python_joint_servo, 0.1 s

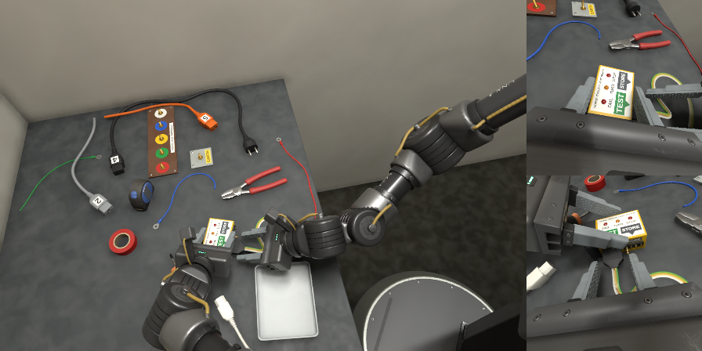R joints 32 -5 -80 69 34 -51 -143, 579 117 27, 80 23 -55, 27 -96 0, 46. L joints 52 23 -61 47 -51 18 -157, 648 123 38, 22 -79 -57, -96 -27 0, 59. Torso joints 795. Base. Camera 350 376 849, 28 -46 -84, -90 -43 -7
right.servo_j([0.567, -0.093, -1.390, 1.200, 0.589, -0.886, -2.494])
right.gripper.move(0.046)
left.servo_j([0.913, 0.395, -1.057, 0.820, -0.883, 0.320, -2.739])
left.gripper.move(0.059)
torso.move(0.795)
base.move(0.000, 0.000, 0.000)

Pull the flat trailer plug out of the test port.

right.servo_j([0.572, -0.110, -1.372, 1.149, 0.554, -0.853, -2.470])
left.gripper.move(0.049)
